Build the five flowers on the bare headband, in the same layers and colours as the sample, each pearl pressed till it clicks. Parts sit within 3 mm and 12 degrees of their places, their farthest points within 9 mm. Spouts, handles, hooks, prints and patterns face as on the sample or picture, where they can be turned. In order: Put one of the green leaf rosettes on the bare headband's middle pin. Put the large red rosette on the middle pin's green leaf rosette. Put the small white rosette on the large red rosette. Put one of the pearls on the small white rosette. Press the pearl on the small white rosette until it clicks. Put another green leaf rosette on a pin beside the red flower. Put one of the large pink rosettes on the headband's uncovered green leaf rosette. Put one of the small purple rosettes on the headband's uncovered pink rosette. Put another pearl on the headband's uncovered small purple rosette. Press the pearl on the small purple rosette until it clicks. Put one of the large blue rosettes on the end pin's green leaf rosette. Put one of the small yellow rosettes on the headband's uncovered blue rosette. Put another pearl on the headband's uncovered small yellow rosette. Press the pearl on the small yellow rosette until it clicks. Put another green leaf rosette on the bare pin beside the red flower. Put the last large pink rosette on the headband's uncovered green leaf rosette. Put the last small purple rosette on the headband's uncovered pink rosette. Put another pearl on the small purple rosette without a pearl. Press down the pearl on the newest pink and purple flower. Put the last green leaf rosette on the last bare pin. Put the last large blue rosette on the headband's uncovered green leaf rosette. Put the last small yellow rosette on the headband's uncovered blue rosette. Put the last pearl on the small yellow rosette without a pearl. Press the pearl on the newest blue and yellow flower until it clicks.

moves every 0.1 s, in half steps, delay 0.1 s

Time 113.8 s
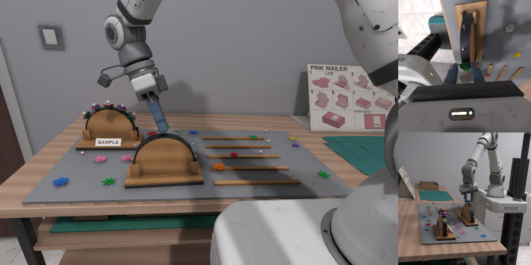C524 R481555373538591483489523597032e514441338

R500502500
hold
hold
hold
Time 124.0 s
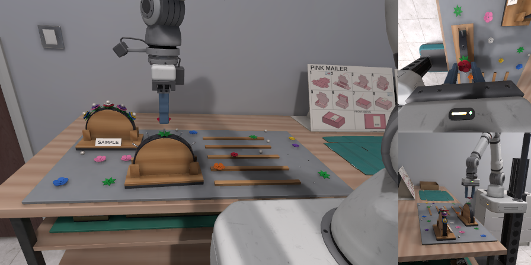C524 R480549373501600500484500599032e532428326

R500516500
R499510502
R500506500
R500504500
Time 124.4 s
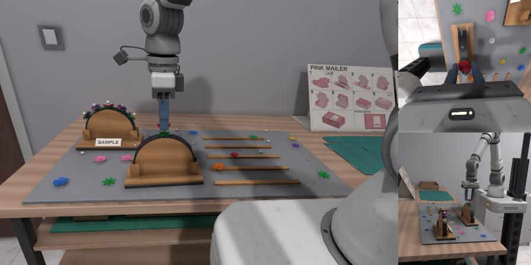C524 R480552374501600500484500599032e530429328

hold
R500502500
R500502500
R500504500
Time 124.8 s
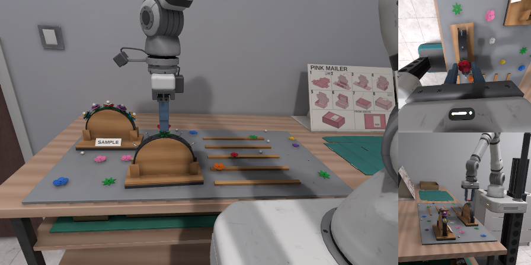C524 R481553373501600500484500599032e530429328

hold
R500502500
hold
hold
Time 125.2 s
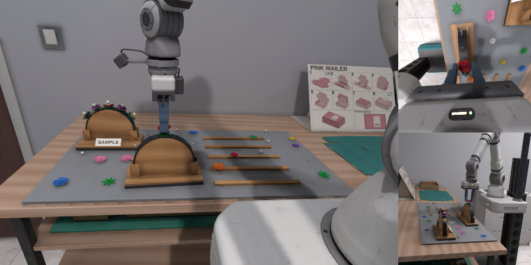C524 R481553373501600500484500599032e529430329

hold
R500502500
R500506500
R500508500
R500508500
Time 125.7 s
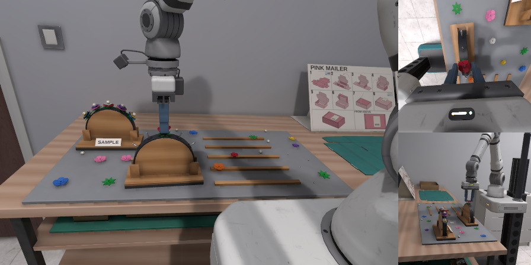C524 R481554373501600500484500599032e529430329

R502506501
R502504501
hold
hold
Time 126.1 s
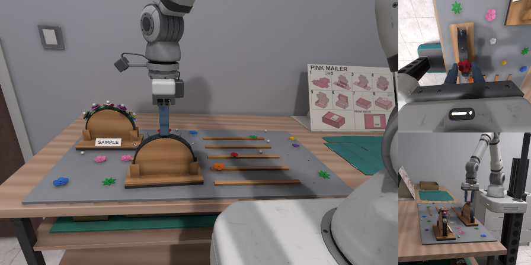C524 R481555374501600500484500599032e528430329

R501500498500500500507
hold
hold
hold
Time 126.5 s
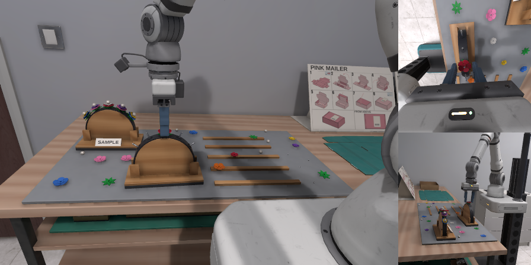C524 R481556373501600500484500599039e529430329

hold
R500500500
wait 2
R500486500500500500494
R498474504
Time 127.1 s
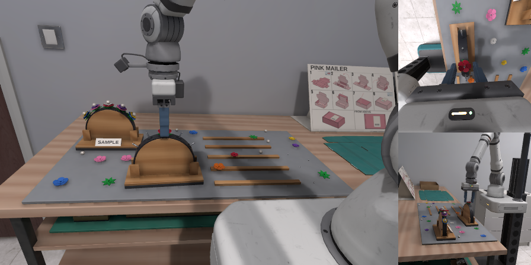C524 R481555373501600500484500599039e529430329

R493470515
R486478531
R475504555
R467530573
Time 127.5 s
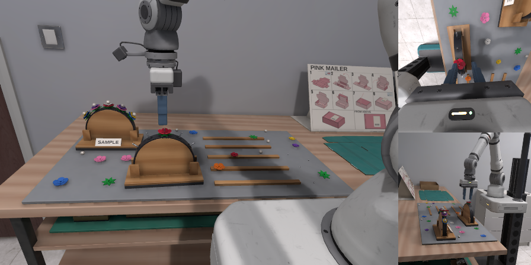C524 R478550378501600500484500599033e530430329

R466552577500504500500
R472564568500508500500
R475574557500510500500
R479582547501512503500
